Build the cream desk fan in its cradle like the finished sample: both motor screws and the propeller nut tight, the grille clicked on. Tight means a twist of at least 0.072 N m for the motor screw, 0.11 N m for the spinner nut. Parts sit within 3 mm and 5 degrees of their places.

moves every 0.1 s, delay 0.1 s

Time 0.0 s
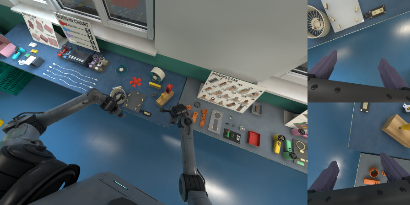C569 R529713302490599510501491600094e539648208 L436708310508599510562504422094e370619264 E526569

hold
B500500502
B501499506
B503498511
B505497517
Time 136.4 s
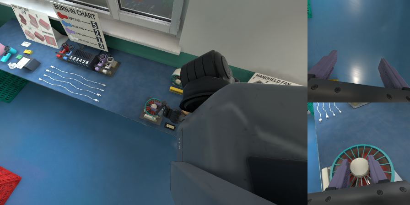C569 R497710324434553553563500578042e587628323 L451710150487599503550504586094e518620105 E414569

R500500500
hold
R500501500
R500501500
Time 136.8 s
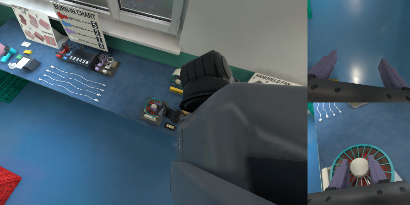C569 R498708324434553553563500578042e587625323 L451707150488599503550504586094e518617105 E414569

hold
hold
R500500500500500500538
hold
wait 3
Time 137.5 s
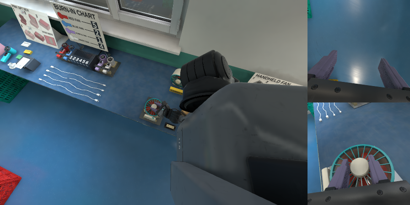C569 R497708324434553553563500578056e587625323 L451707150488599503550504586094e518617105 E414569

hold
hold
hold
R500494500
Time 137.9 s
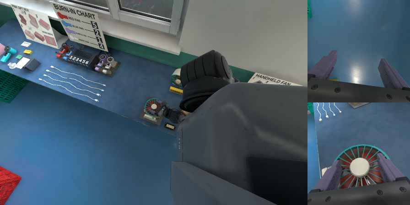C569 R498708324434553553563500578080e587625323 L451707150487599503550504586094e518617105 E414569

R501484500
R503476498
R505472496
R510468491
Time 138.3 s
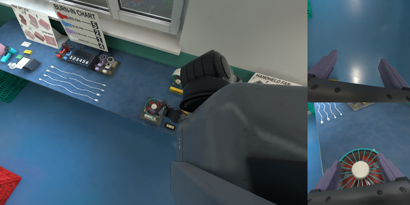C569 R498700324434553553563500578080e591621326 L451707150488599503550503586094e518617105 E414569

R517463486
R522462483
R522463482
R518469485
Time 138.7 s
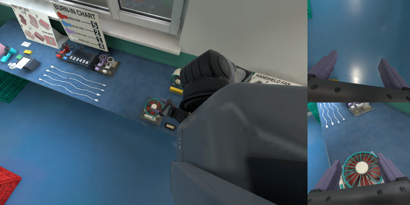C569 R506684317434554553563500578080e599611325 L451707150488599503550503586094e518617105 E414569

R513478489
R508487493
hold
R500499500
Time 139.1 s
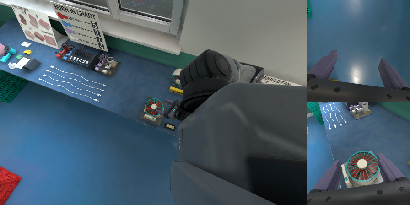C569 R511675313434553553563500578080e602607323 L451707150488599503550504586094e518617105 E414569

hold
hold
hold
hold
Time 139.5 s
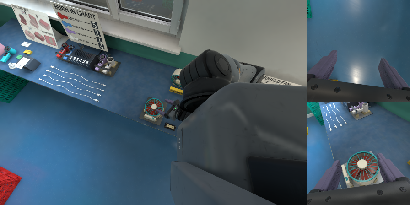C569 R511675313434553553563500578080e602607324 L451707150487599503550504586094e518617105 E414569

hold
hold
hold
hold
